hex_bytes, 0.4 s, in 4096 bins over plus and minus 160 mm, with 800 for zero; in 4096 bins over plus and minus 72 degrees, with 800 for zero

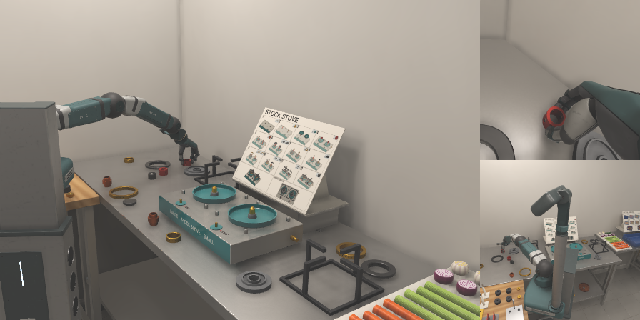R -243 672 2211, -13 98 16, 77 0 64, 36, tips 16 21 124, 23 72 125, 6 71 125. Base. Camera 695, 0 29 96, 100 -1 0

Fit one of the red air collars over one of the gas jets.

82E7F06E1800800800C91800800800800800800800800800800800800
